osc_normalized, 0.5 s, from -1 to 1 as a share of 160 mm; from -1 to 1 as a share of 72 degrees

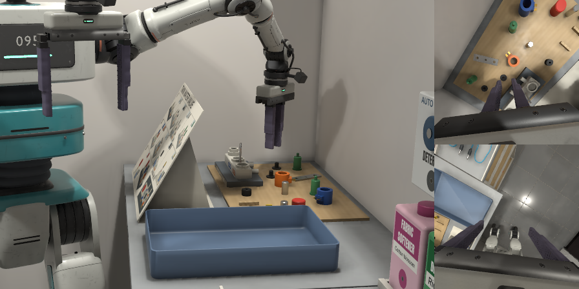R 439 23 332, 0 0 -100, 0 -100 0, 128. L 61 692 113, -1 0 -100, 41 -91 0, 28. Base. Camera 1617 -382 566, -84 48 -24, 49 87 2

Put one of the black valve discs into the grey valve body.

[0.000, 0.000, 0.000, 0.000, 0.000, 0.000, -1.00, -0.086, 0.039, -0.362, 0.000, 0.000, 0.000, 0.56, 0.000, 0.000, 0.000]
